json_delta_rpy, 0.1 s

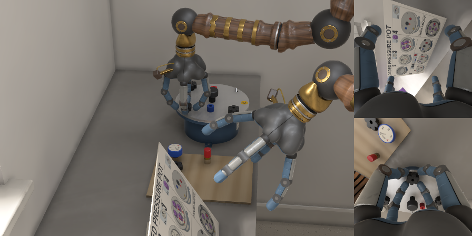R 606 -409 133, 1 0 -100, -24 -97 0, 40, tips 0 -29 178, 31 -1 179, 0 30 178, -31 0 179. L 556 150 291, 64 -9 -76, -54 -76 -36, 195, tips 0 110 179, 110 0 179, 0 -110 179, -110 0 179. Base. Camera 810 1203 1078, -9 -85 -52, -99 12 -2

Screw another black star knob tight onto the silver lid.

{"right": {"rotation": {"roll": -0.1, "pitch": 0.1, "yaw": 10.8}, "grip": 0.21, "middle": {"middle_x": -0.2, "middle_y": 0.2, "middle_z": 1.0}}}
